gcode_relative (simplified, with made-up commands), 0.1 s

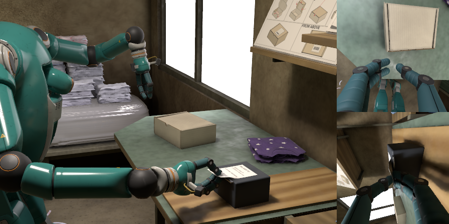R 606 -377 91, 86 48 -17, -17 -4 -98, 0, tips 0 -6 144, 12 6 145, -12 6 146. L 460 235 168, 20 -15 -97, 31 -93 21, 12, tips 0 15 146, 12 -14 147, -12 -14 147. Base. Camera 371 -1433 571, 10 96 -27, 99 -10 0

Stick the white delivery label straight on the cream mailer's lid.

T2 G91 G1 X0.0 Y0.0 Z0.0 A0.0 B0.0 C0.0 S11.9
